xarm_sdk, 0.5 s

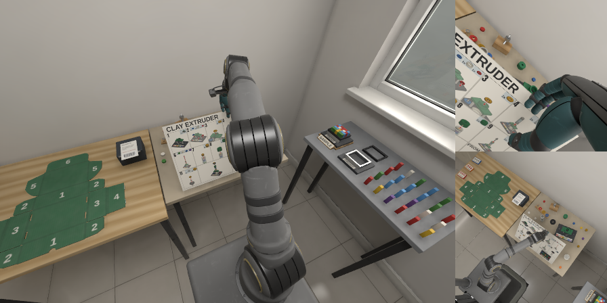R 568 -112 315, -15 0 -99, 98 -12 -15, 39, tips 13 14 104, 18 65 106, 3 66 105. Base. Camera 12 127 751, 62 -27 -74, -40 -92 0
arm.set_servo_cartesian([568.0, -112.0, 314.6, -171.3, 1.1, 83.4])
arm.set_gripper_position(413)
arm.move_thumb(12.8, 13.5, 104.4)
arm.move_index(17.7, 65.1, 105.6)
arm.move_middle(3.5, 65.6, 105.3)
base.move(0.0, 0.0, 0.0)

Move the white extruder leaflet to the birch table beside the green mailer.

arm.set_servo_cartesian([640.3, -71.9, 288.7, -170.2, 1.4, 81.9])
arm.set_gripper_position(419)
arm.move_thumb(12.8, 12.4, 104.7)
arm.move_index(17.7, 65.3, 105.7)
arm.move_middle(3.5, 65.8, 105.4)
